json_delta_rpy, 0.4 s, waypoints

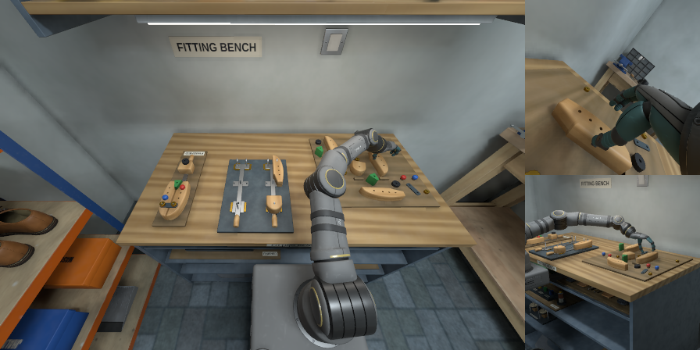R 605 -375 72, 20 -33 -92, 7 -94 34, 59, tips 13 3 105, 18 75 106, 4 76 106. Base. Head 0 49. Camera 18 158 622, 65 0 -76, 0 -100 0

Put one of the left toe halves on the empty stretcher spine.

{"arm": {"position": {"x": -0.1, "y": 0.4, "z": -37.2}, "grip": 0.75, "thumb": {"thumb_x": 0.0, "thumb_y": -0.2, "thumb_z": 0.0}, "index": {"index_x": 0.0, "index_y": 0.2, "index_z": 0.0}, "middle": {"middle_x": 0.0, "middle_y": 0.2, "middle_z": 0.0}}}
